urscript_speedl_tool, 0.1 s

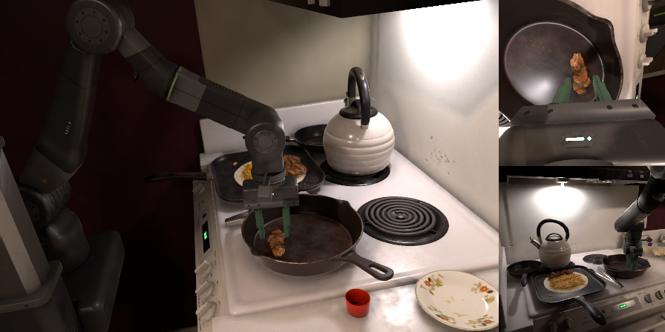R 1 505 719, 0 100 0, -100 0 3, 42. Camera 557, -5 43 90, 99 10 0

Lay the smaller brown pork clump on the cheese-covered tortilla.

speedl(in_tool([-0.002, -0.003, 0.061, 0.00, 0.00, 0.00]), a=5)
rq_move(158)
